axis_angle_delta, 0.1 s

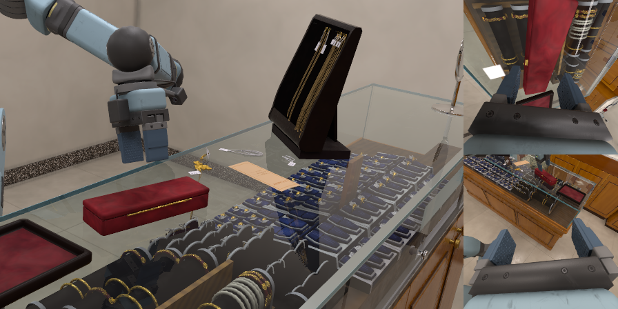R 481 -93 271, 23 92 -32, 94 -12 32, 94. L 663 571 94, 32 16 -94, 80 49 35, 63. Camera 1540 513 421, -92 22 -34, 19 98 10

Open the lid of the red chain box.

right position: -0.1 0.0 0.0
left position: 0.2 0.0 -0.6; rotation: 0.94 0.35 -0.02 1.7
